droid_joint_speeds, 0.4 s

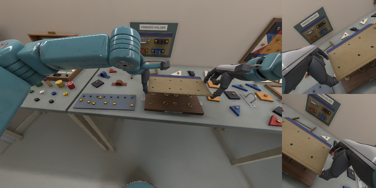R joints 116 69 -87 125 73 -70 65, 527 -249 113, 3 20 -98, 100 -4 2, 47, tips 12 5 124, 15 90 124, 6 44 75. L joints 112 24 -83 114 61 -87 95, 528 10 112, 3 -21 -98, -100 -3 -3, 47, tips 11 -5 123, 15 -90 124, 6 -44 74. Torso joints 176. Base. Head 5 46. Camera 208 8 379, 70 7 -72, 9 -100 0

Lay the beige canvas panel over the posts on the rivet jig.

[-0.25, 0.05, -0.17, 0.09, -0.39, 0.25, 0.15, 0.51, 0.000, 0.000, 0.000, 0.000, 0.000, 0.000, 0.000, 0.000, 0.000, -0.23, 0.03, -0.19, 0.09, -0.34, 0.13, 0.13, 0.51, 0.004, 0.003, 0.000, 0.001, 0.003, -0.001, 0.000, 0.000, 0.000, 0.004, 0.000, 0.000, 0.000, 0.00, 0.00]
